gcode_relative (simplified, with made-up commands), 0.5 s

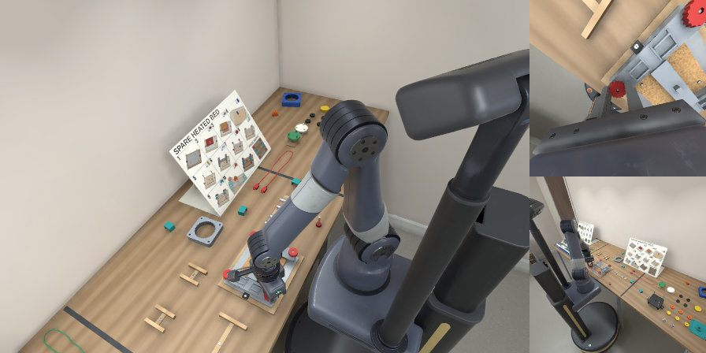R 261 201 879, 0 0 -100, 86 -50 0, 28. Base. Camera 13 554 1753, 39 -60 -70, -87 -49 -6

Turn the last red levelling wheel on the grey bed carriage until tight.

G91 G1 X0.1 Y-0.1 Z-0.4 A0.0 B0.1 C1.8 S42.8
